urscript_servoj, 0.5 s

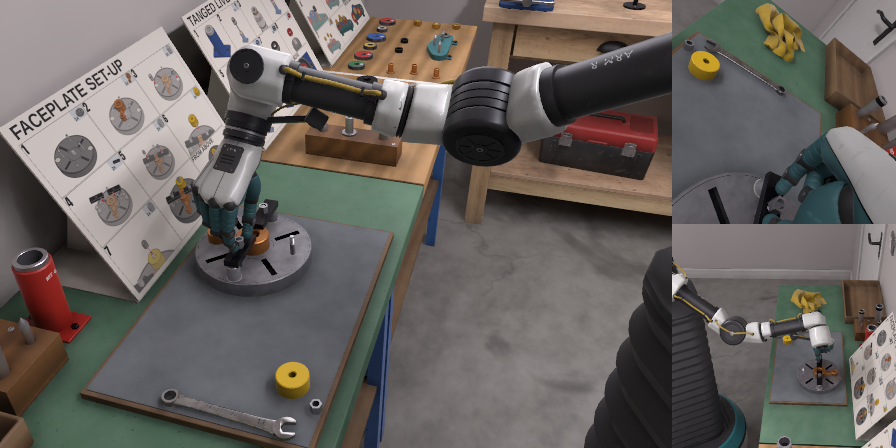R joints 41 38 56 64 -90 -71, 521 -464 92, 0 1 -100, 59 81 1, 10, tips 15 29 124, 15 64 126, 6 44 74, -10 40 66, -21 39 59. Torso joints 428. Base. Camera 520 268 633, -15 -80 -58, -98 19 0
servoj([0.7075, 0.6605, 0.9739, 1.1182, -1.5682, -1.2366])
rq_move(230)
set_thumb([0.015, 0.029, 0.124])
set_index([0.015, 0.064, 0.126])
set_middle([0.006, 0.044, 0.074])
set_ring([-0.010, 0.040, 0.066])
set_little([-0.021, 0.039, 0.059])
set_torso([0.428])
set_base([0.000, 0.000, 0.0000])

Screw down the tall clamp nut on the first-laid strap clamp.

servoj([0.7106, 0.6557, 0.9732, 1.1007, -1.5563, -1.2183])
rq_move(251)
set_thumb([0.015, 0.034, 0.124])
set_index([0.016, 0.057, 0.126])
set_little([-0.021, 0.040, 0.059])
set_base([0.000, 0.000, -0.0001])
